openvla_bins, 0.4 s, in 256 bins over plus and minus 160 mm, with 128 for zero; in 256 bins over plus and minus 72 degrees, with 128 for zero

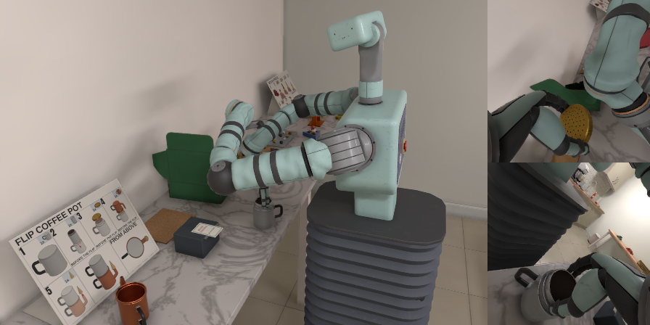R 71 137 1498, 6 91 41, 19 39 -90, 55, tips 13 6 105, 17 73 105, 3 74 105. L -47 -28 1451, 3 91 40, 52 33 -79, 60, tips 12 -4 104, 18 -77 105, 4 -77 105. Base. Camera 832, -3 -91 -40

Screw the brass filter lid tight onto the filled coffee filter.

128 128 128 128 128 128 175 125 93 138 129 151 132 127 143 131 128 128 128 128 128 128 143 128 128 128 128 128 128 128 128 128 128 128 128
